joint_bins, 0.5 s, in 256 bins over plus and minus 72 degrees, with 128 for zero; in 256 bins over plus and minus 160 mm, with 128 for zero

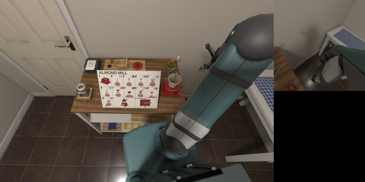R joints 48 22 113 16 42, 446 -380 1115, 30 27 -91, 14 -96 -23, 19, tips 15 23 124, 15 70 126, 6 44 74. Torso joints 767. Base. Head -12 58. Camera 7 159 1703, 51 -10 -85, -20 -98 0

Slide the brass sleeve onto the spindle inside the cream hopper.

140 148 95 152 126 48 128 128 128 128 128 128 128 128 128 128 128 128 128 128 128
